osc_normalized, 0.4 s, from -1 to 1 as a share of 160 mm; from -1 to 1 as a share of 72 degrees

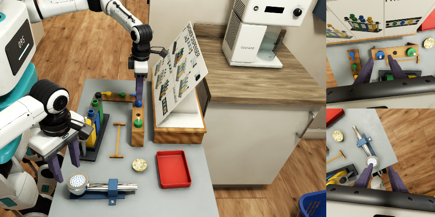R 315 -321 1013, 0 0 -100, -59 -81 0, 50. L 518 80 976, 0 0 -100, 2 -100 0, 48. Base. Camera 481 -769 1638, 13 75 -65, 99 -8 10

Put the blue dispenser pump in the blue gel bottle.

[0.000, 0.000, 0.000, 0.000, 0.000, 0.000, 0.21, 0.012, 0.006, -0.229, 0.007, 0.002, 0.001, 0.25, 0.000, 0.000, 0.000]
